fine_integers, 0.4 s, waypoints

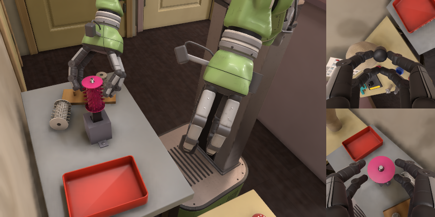R 495 64 162, 48 43 -77, 66 -75 -1, 59, tips 18 -38 147, 18 37 146, -18 37 146, -18 -37 146. L 444 381 251, 51 25 -82, -60 -59 -55, 23, tips 18 18 147, 18 -21 147, -18 -7 143, -18 5 142. Base. Camera 682 576 591, -46 -58 -67, -82 56 7
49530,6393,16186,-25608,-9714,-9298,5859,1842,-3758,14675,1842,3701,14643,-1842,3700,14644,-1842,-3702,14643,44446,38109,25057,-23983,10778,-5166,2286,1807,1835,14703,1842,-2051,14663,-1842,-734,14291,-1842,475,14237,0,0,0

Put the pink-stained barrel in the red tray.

49605,6391,16050,-25601,-9720,-9305,5471,1842,-3458,14675,1842,3401,14643,-1842,3400,14644,-1842,-3402,14643,44402,38356,25101,-23876,10746,-5204,748,1908,535,14203,1742,-44,13855,-1842,-224,14051,-1842,71,14032,-14,-10,1
